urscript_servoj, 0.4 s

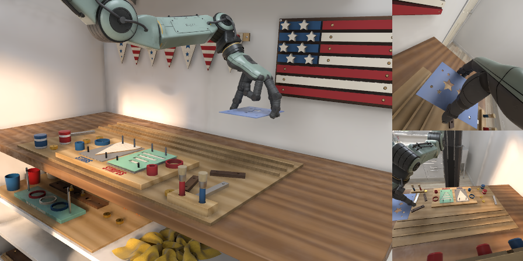R joints -10 43 53 -37 -89 73, 775 2 191, -4 -3 -100, 41 -91 1, 115, tips 20 -13 148, 31 124 150, 8 124 150, -13 50 73. Torso joints 781. Base. Camera 159 -825 380, 45 86 -24, 89 -45 2
servoj([-0.1780, 0.7462, 0.9262, -0.6485, -1.5451, 1.2826])
rq_move(0)
set_thumb([0.020, -0.013, 0.148])
set_index([0.031, 0.124, 0.150])
set_middle([0.008, 0.124, 0.150])
set_ring([-0.013, 0.050, 0.073])
set_torso([0.781])
set_base([0.000, 0.000, 0.0000])

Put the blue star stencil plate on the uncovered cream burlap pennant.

servoj([-0.2916, 0.5408, 1.2275, -0.6556, -1.6689, 1.3310])
rq_move(27)
set_thumb([0.020, -0.006, 0.150])
set_index([0.031, 0.121, 0.151])
set_middle([0.008, 0.122, 0.150])
set_ring([-0.013, 0.050, 0.074])
